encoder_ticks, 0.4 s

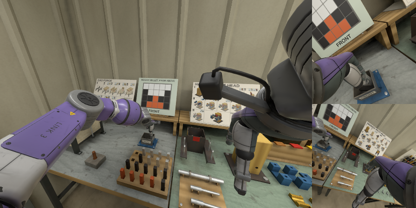R joints 151 29 -81 125 -93 98 -84, 409 -17 1103, 0 0 -100, 100 0 0, 96, tips 15 -12 123, 21 106 124, 4 106 125, -13 107 122. L joints -46 140 44 64 80 -32 59, 700 369 843, 4 2 -100, -95 -32 -4, 2, tips 15 -35 124, 16 -59 125, 6 -45 63, -10 -43 56. Torso joints 360. Base. Camera 188 46 1280, 82 46 -34, 49 -87 0
3761,2380,1122,3475,993,3162,1088,96,15,-12,123,21,106,124,4,106,125,-13,107,122,1524,3642,2544,2773,2961,1678,2716,2,15,-35,124,16,-59,125,6,-45,63,-10,-43,56,360,0,0,2048

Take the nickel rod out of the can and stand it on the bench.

3761,2379,1122,3475,993,3162,1089,96,15,-12,123,21,106,124,4,106,125,-13,107,122,1547,3632,2548,2781,2980,1661,2688,0,18,-62,113,21,-32,113,6,-45,63,-10,-42,56,360,0,0,2048
